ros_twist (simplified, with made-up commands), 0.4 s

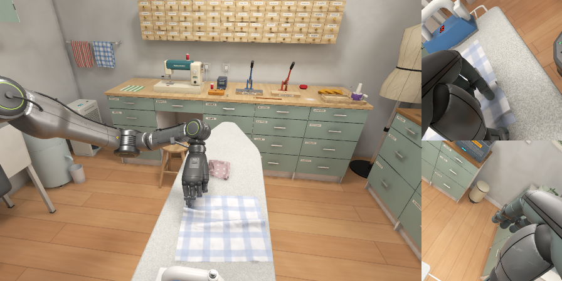R 709 44 1567, 0 0 -100, 100 0 0, 114, tips 18 -13 147, 25 124 148, 5 125 149, -15 125 145, -33 123 122. L 538 412 904, 0 0 -100, -7 100 0, 29, tips 18 -23 148, 18 -88 149, 8 -52 88, -12 -48 79, -26 -47 71. Camera 686 -169 1469, -11 87 -48, 99 14 1

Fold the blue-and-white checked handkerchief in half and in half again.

right_twist: {linear: {x: 0.000, y: 0.000, z: 0.000}, angular: {x: 0.00, y: 0.00, z: 0.00}}
right_gripper: {position: 0.114}
right_thumb: {thumb_x: 0.000, thumb_y: 0.000, thumb_z: 0.000}
right_index: {index_x: 0.000, index_y: 0.000, index_z: 0.000}
right_middle: {middle_x: 0.000, middle_y: 0.000, middle_z: 0.000}
right_ring: {ring_x: 0.000, ring_y: 0.000, ring_z: 0.000}
right_little: {little_x: 0.000, little_y: 0.000, little_z: 0.000}
left_twist: {linear: {x: -0.001, y: 0.000, z: -0.014}, angular: {x: 0.00, y: 0.00, z: 0.00}}
left_gripper: {position: 0.029}
left_thumb: {thumb_x: 0.000, thumb_y: 0.000, thumb_z: 0.000}
left_index: {index_x: 0.000, index_y: 0.000, index_z: 0.000}
left_middle: {middle_x: 0.000, middle_y: 0.000, middle_z: 0.000}
left_ring: {ring_x: 0.000, ring_y: 0.000, ring_z: 0.000}
left_little: {little_x: 0.000, little_y: 0.000, little_z: 0.000}
